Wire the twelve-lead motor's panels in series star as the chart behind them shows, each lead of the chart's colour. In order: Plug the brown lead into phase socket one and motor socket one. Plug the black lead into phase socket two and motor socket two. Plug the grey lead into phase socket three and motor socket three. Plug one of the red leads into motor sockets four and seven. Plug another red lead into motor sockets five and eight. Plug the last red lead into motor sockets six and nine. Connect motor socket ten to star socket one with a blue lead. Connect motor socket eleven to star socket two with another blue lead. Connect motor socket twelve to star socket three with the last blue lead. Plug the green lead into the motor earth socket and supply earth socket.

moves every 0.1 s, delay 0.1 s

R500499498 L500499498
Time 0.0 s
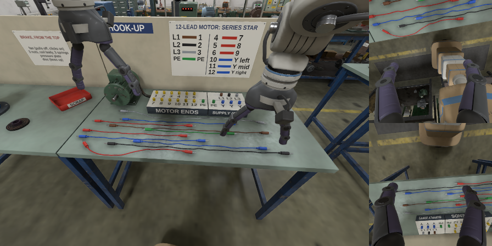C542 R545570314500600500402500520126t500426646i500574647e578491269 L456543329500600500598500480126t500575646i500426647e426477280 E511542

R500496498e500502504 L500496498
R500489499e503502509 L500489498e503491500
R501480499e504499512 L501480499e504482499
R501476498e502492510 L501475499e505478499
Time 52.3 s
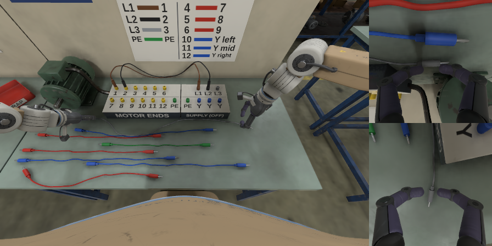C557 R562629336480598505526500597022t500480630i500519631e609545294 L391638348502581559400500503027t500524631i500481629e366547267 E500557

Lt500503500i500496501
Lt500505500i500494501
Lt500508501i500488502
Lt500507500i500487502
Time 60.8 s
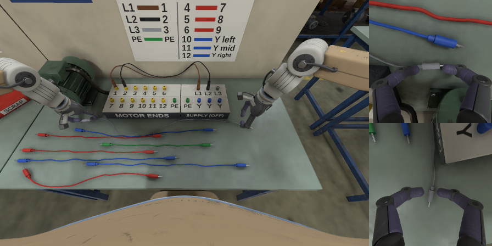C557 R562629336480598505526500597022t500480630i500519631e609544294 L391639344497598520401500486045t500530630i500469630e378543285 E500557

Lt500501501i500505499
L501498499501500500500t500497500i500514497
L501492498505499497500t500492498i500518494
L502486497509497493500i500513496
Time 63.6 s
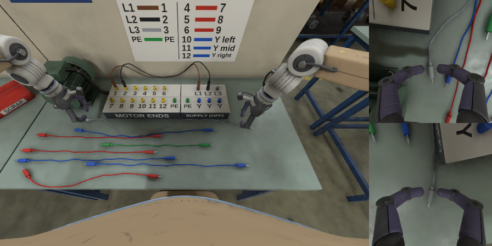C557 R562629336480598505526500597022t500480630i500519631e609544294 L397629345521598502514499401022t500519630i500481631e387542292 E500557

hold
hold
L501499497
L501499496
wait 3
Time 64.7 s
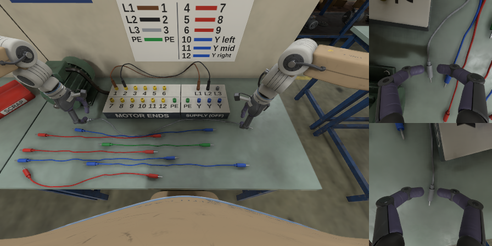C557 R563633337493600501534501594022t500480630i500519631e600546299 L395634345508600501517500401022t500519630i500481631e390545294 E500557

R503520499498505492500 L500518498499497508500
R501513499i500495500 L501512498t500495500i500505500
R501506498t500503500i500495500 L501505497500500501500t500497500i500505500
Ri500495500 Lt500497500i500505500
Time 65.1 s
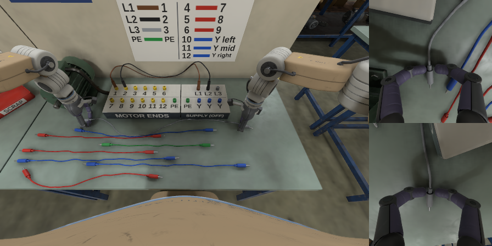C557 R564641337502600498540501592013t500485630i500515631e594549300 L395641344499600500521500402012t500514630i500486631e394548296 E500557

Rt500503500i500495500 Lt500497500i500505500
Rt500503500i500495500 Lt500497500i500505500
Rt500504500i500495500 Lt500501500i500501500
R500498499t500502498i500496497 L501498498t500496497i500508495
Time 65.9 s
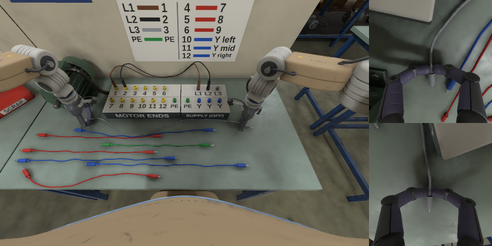C557 R564638337501600500540500592002t500489628i500508629e597546299 L395638344500600500520500402001t500511629i500493629e390546294 E500557

R502469498505500513500 L500468497503500487500
R501472498505500515500 L500471498503500485500e487485491
R501482498504500511500t500513492 L500481498502500489500i500520487e494491496
R501492499
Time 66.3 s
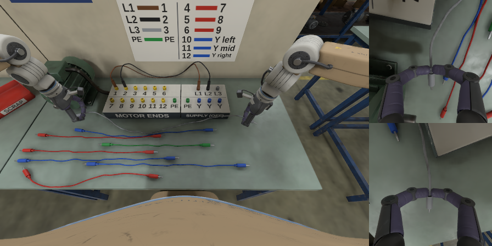C557 R564626337483598507540500592001t500490629i500507629e611543293 L395626345519598504520500402001t500510629i500493629e384540290 E500557

hold
hold
hold
R503486499503499502500 L505486496505498498500
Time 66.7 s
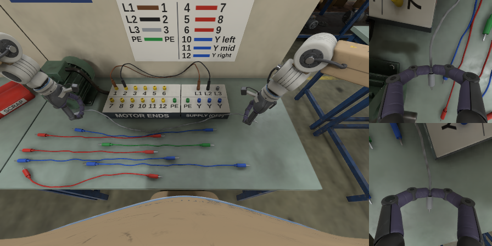C557 R564626337481598508540500592001t500490629i500508629e611543292 L395626345521598504520500402001t500510629i500493629e384540290 E500557

R507472501507498504500 L509471495510496496500
R511459503511497508500 L514458494513495494500
R515452506514497512500 L519451497514495493500
R519449511516497516500 L524449502512495493500
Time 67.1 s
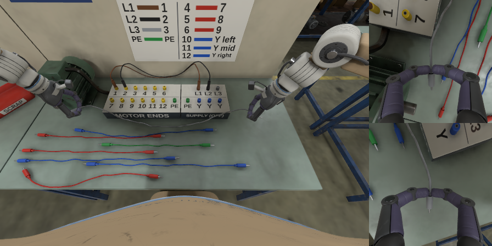C557 R567613338473595519537492593001t500490629i500508629e623538283 L400613344526595519526512404001t500510629i500493629e371537276 E500557

R522450515516498519500 L527451506510495493500
R523452521514501522500 L530452512507495493500
R523454525510503524500e516497476 L531455517504495493500e510485512
R522458532506506523500 L531459526502495494500
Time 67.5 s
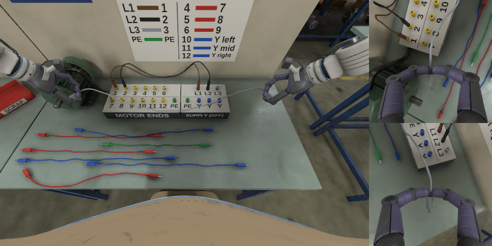C557 R575592347449578537541483590001t500490629i500508629e634537270 L411593348533588533535522409001t500510629i500493629e370533276 E500557

R519464537502508520500 L529465532500495495500
R513471542498508517500 L528472539500495494500e532481534
R508479545495508513500 L527479544502494494500e533483531
R501486548493508510500 L524485548507491492500e527499525
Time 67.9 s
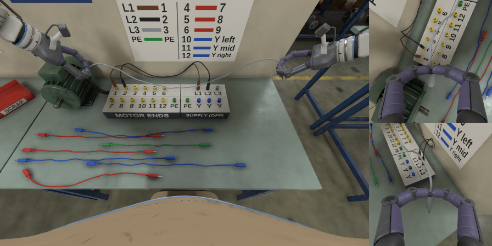C557 R582578363434561544553495585001t500490629i500508629e628534278 L423580363537585536543518412001t500510629i500493629e382525288 E500557

R495493546492508507500 L521492546511488490500
R489497540494508505500e446488544 L517498540516486488500
R486500531497507504500e455497530 L513501531520485487500
R485504521498507503500e469505519 L511503521521483486500
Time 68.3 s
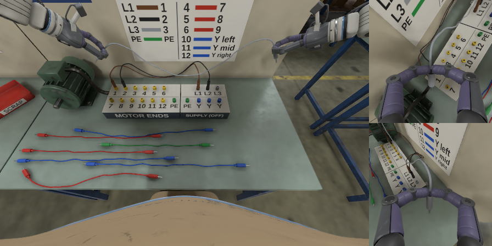C557 R580576381432558545560510579001t500490629i500508629e609530294 L433578381541572555560524424001t500510629i500493629e383533290 E500557

R483506515499507503500e481509511 L510505515521483485500
R481507510500508504500e494514504 L509506511520483484500
R480508507501508504500e503519498 L507507508519482484500
R478511505502509504500 L507509506517480484500
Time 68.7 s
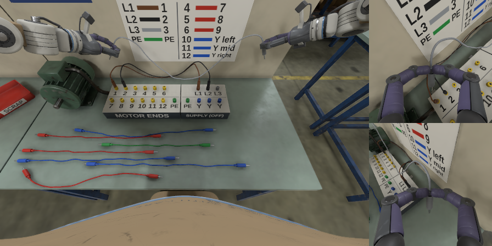C557 R573579389433555551567514573001t500490629i500508629e606536296 L437579389537545581581526448001t500510629i500493629e379549285 E500557

R476510503504509504500 L507509503515480485500
R473511500506510505500i500479486 L507512501512478485500
R469514498508512506500 L507515498509476485500
R465519494511513506500 L507519495506473487500e538534512
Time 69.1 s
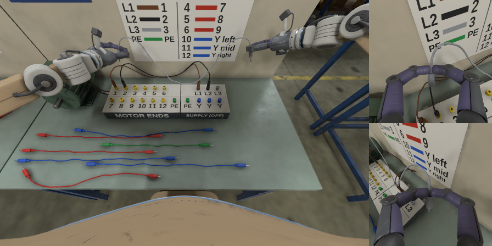C557 R562584391438547563576515564001t500490629i500508629e613551290 L440583392518523596597513479001t500510629i500493629e386564285 E500557

R463522490514513506500e496558478 L507523491502473491500e545527516
R463527485517512507500e489564474 L508529485502475494500e549524516
R468530482520510506500 L507531482504480497500
R475531481520506504500 L504531481507486499500
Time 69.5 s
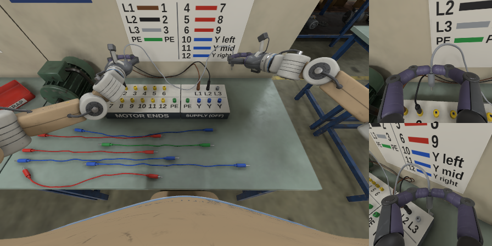C557 R548594388448528581585510552001t500490629i500507630e610575279 L442593389487518597599502513001t500510629i500493629e404574290 E500557

R481530483518504502500 L502529483510491500500
R488526487514502501500 L501525486509495501500
R493519492509501500500 L501518491506498501500
R497510496 L500510495
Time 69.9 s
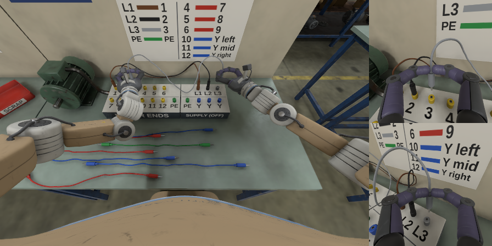C557 R541605382451508587587501549001t500490629i500507630e602586273 L443604383476507597597499524001t500510629i500493629e415582288 E500557

hold
L499499499500499500500
L499498499
hold
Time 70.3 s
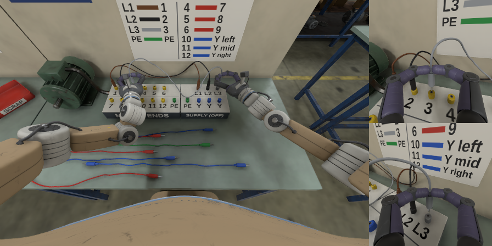C557 R541607382452506587587500548001t500490629i500507630e602587273 L443606383476505597597499524001t500510629i500493629e417583288 E500557

hold
hold
R498498499 L499498499
R498497499
L499498499
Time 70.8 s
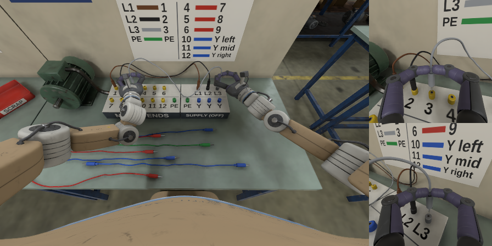C557 R541606382452506587587500548001t500490629i500507630e601587273 L443606383475506597597499525001t500510629i500493629e416583288 E500557

L499498499
hold
hold
R500485498499500499500 L500485498499500500500e493490506
R502469497498500498500 L499470497498500499500e486482510
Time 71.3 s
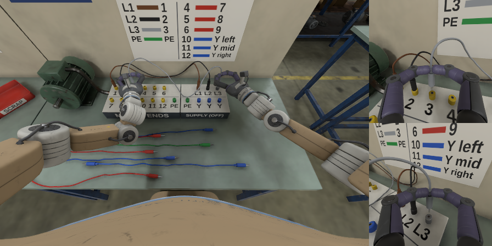C557 R541605382452507587587500549001t500490629i500507630e602587273 L443604383476506597597499525001t500510629i500493629e415581289 E500557

R504454496496499498500 L498455496496500499500e482476512
R505448495494499497500 L499448496494500499500e482474512
R507443497492499496500 L499443498493500499500e484470514
R510440499491498495500 L499441499491500498500e485469513
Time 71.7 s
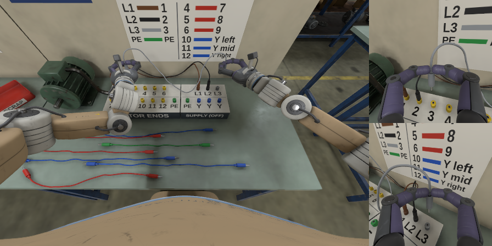C557 R543585381451516586587500549001t500490629i500507630e612576276 L442585382476514596597500524001t500510629i500493629e408570294 E500557

R514441501488497493500 L499442501489500498500
R517445505486497492500 L499444504487500498500
R518457514484498492500 L498454513486500498500
R515472522483498492500e474454537 L496470521485500497500
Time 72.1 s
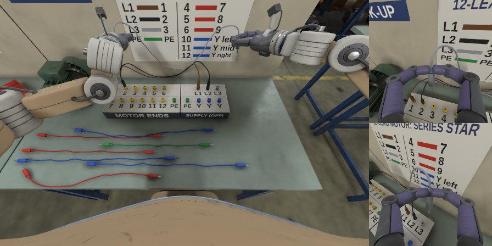C557 R550564384451536580586501552001t500490629i500507630e615556286 L442563385476532592597502524001t500510629i500493629e408565297 E500557

R507489525484497492500e463467535 L497492525486500497500
R490516522489498494500e460489527 L500519524491500498500
R479537517494500497500 L501539518
R478548509499501498500 L501548510
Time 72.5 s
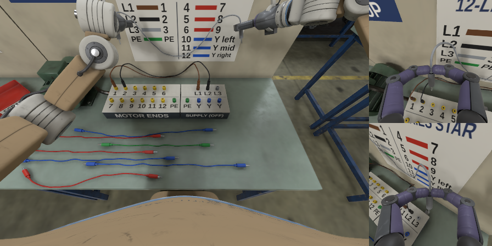C557 R548568394452552571584504554001t500490629i500507630e602550296 L442569395477546586597503524001t500510629i500493629e422572296 E500557

R483550499504502500500 L502549500504500500500
R487551490508503503500 L502549491508500501500
R490548484512503506500 L501547484512500502500
R493541479515502508500 L500541479516500503500e490524476
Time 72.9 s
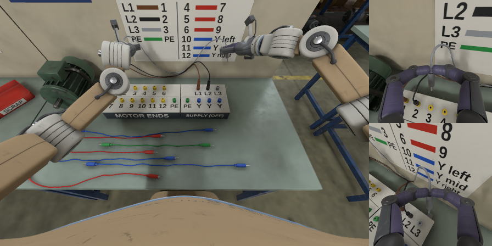C557 R542589392453543577586502551001t500490629i500507630e602568289 L442589393477537590597501524001t500510629i500493629e421583288 E500557

R495537476518502509500 L500537477518500503500e493522477
R497533477519502510500 L500533478518500503500
R498528480518502510500e493533470 L500528482517500503500
R499521487514501508500e489522481 L500520488514500502500
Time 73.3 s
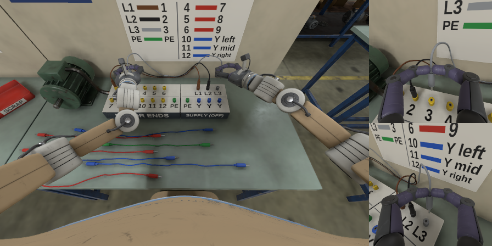C557 R541603384451517586587501549001t500490629i500507630e602586274 L443603385476513596597499524001t500510629i500493629e420592279 E500557

R500514492510501505500e488515489 L500513492510500501500
R500506496 L500505496
hold
hold
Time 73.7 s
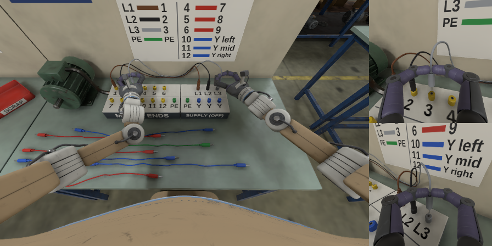C557 R541607382451508587587501549001t500490629i500507630e600590271 L443607383476504597597498524001t500510629i500493629e422594277 E500557

R499502499503500502500 L500501500501499501500
R499505498504500503500 L500504500
R499506498503500502500 L500506500501500501500
R499505499 L499505499
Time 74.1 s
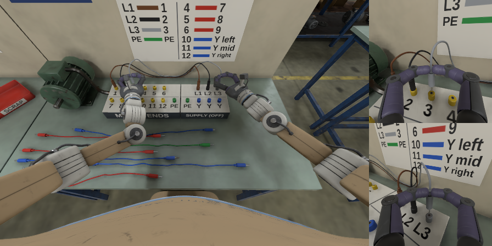C557 R541609382451503587587501549001t500490629i500507630e597591270 L443608384475503597597499525001t500510629i500493629e424594277 E500557

R499505499 L499505499
R499506498 L499506499
R500506498 L499506499
R500507499 L500506498
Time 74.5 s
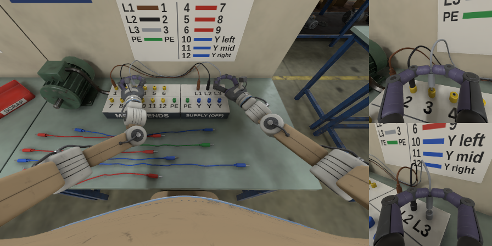C557 R541611382451502587587501549001t500490629i500507630e596592270 L442611384476502597597499524001t500510629i500493629e426595276 E500557

R500508499 L500508499
R499509499 L499508499
R499510499 L499510499
R499511499 L499511499
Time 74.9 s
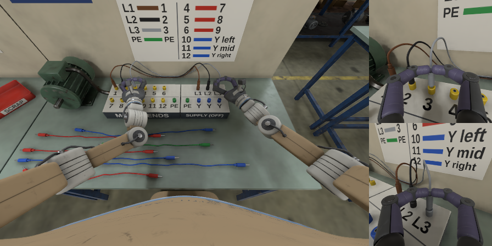C557 R541615383451502587587501549001t500490629i500507630e594593272 L443614384476502597597498524001t500510629i500492630e428595277 E500557

R500508499 L499510499
hold
hold
R499503499t500512493i500482488 L499503500t500489493i500518487
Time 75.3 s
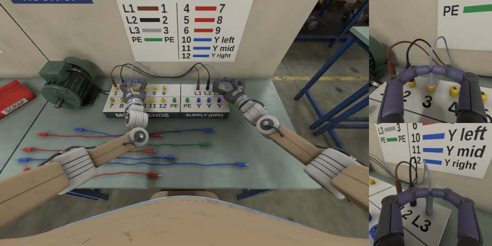C557 R541615383451501587587501549001t500490629i500507630e593593273 L443615385476502597597498524001t500510628i500492630e429595277 E500557

R499499499t500504497i500493494 L499499500t500497497i500507494
R499498499t500494500i500506499 L498498500t500507502i500494500
R500498498t500491501i500511501 L499498499t500510503i500489501
R504497491499497500500t500491502i500512502 L500497492501505500500t500511503i500487502
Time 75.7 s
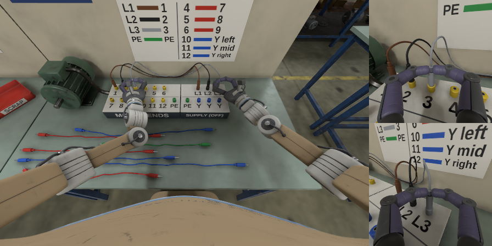C557 R541615382451503587587501549010t500485629i500512629e594592271 L443615384476503597597499524010t500515630i500488629e427595276 E500557

R508495484499492499500t500494501 L503495483501511500500t500506501i500490502e465502489
R509493482498487499500t500498500i500503500 L502494479502518500500t500501500i500497501e448498486
R507493483497483498500 L502494481502524500500t500499499
R506495486496481497500t500501500 L500495485502527502500
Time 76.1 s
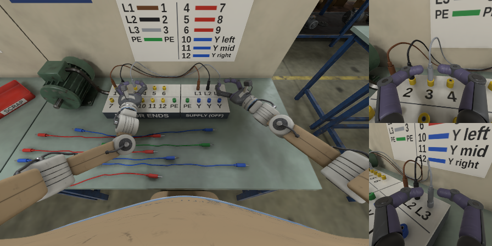C557 R543613376438507578578502562023t500479630i500519630e604588270 L444613377499501600600498501024t500520631i500480631e408595271 E500557

R506496488496479497500 L500495486503529504500
R506495488496478496500 L500496486503530505500
R505494487497478495500 L500496486503529507500
R504495487498478494500 L499496486503528509500
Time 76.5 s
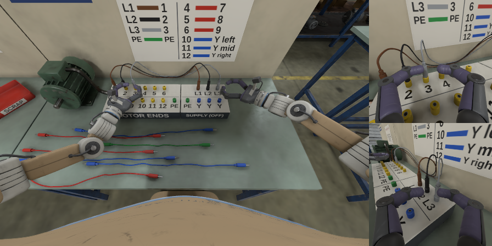C557 R545612370418514556557502582022t500480630i500519630e610578277 L446612372538499593593506463023t500520630i500481631e390586267 E500557

R503496486499479493500 L498496486503528512500
R503495485500479492500 L497496485503527514500e477468510
R502495482501479491500 L496496483502525516500
R501495480502479489500 L496496481502523519500
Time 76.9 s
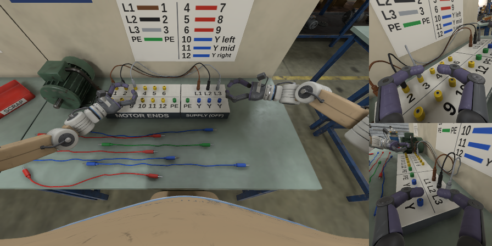C557 R546612363408524530530498595022t500480630i500519630e607566287 L446611365568506573570524433022t500520630i500481631e379574270 E500557

R500496477502481488500 L495496478501521521500
R498498472503482486500 L494496475499519523500
R496500468503484485500 L493497472497516524500
R495502465504485484500 L490499468496514525500
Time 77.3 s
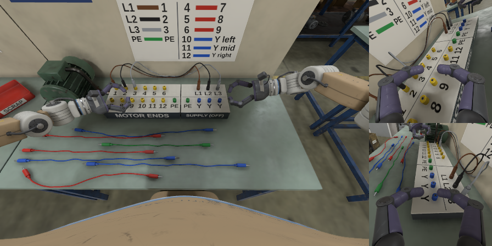C557 R546612352409541508505491599022t500480630i500519630e609556291 L444611354579529553540541418022t500520630i500481631e371559270 E500557

R493503462504487483500e516478496 L488501466494512527500
R492505461504489481500 L487503465491510528500
R491505461503491480500 L486505465489507527500
R489506464503493478500 L484507467487505527500
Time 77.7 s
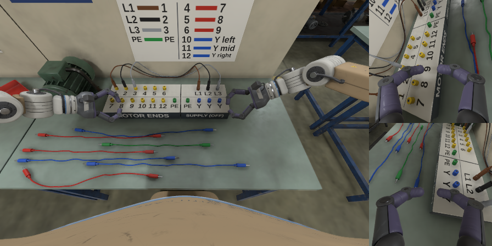C557 R542615337422563497486487598022t500480630i500519630e616548288 L438614340568562538513541410022t500520630i500481631e366546267 E500557

R489507468503496476500 L484507470485504526500
R489508472502498474500 L484508473483502526500
R489509475501500473500 L484511476481501525500e517484530
R490511480499503473500 L485514480481500523500e523487537
